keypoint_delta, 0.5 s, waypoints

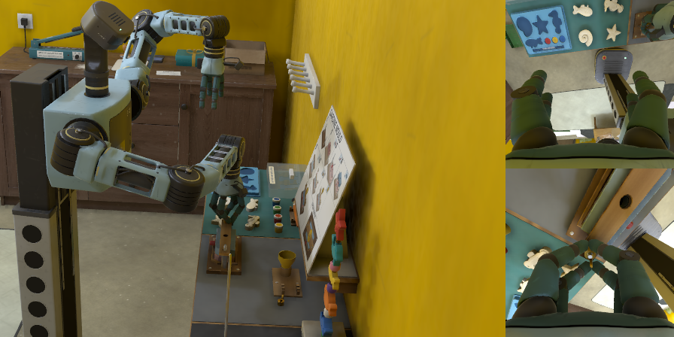R -17 926 1769, 0 100 0, -84 0 -55, 0, tips 18 -8 130, 19 5 130, -19 9 131, -19 -4 130. L -85 640 1997, 0 100 0, -12 0 -99, 112, tips 19 66 131, 19 -66 131, -19 -66 131, -19 66 131. Base. Camera 1011, 3 40 92, 100 -6 0

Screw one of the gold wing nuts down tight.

R499500499505500490499500506t500525484i500465472m500462471r500534472 L500500499500500501500500501 B500500500
